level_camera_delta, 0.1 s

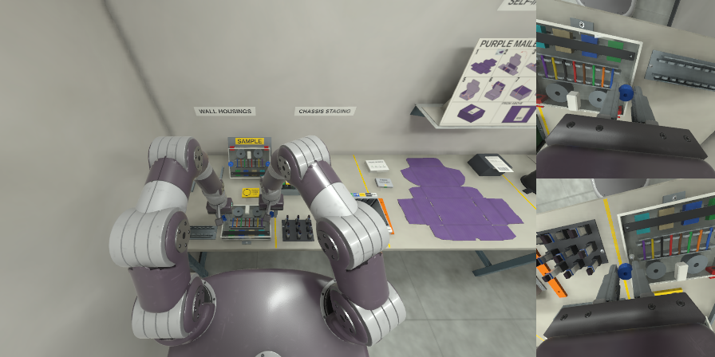R 14 750 399, 2 100 0, -100 2 0, 24. L -190 767 391, 0 100 0, -100 0 -1, 24. Base. Head 0 52. Camera 846, 0 78 62, 100 0 0

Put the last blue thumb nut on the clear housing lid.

R490514495500500502488 L500500500500500500488 B500500500
